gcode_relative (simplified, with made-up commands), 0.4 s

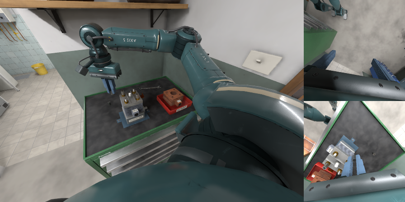R 476 -200 193, 1 0 -100, 83 56 0, 12. L 351 415 275, 0 0 -100, 0 100 0, 110. Base. Head -46 42. Camera 88 -60 460, 52 -53 -67, -72 -70 0

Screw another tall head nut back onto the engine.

T1 G91 G1 X-46.5 Y-18.9 Z12.3 A0.1 B0.3 C40.8 S0.1
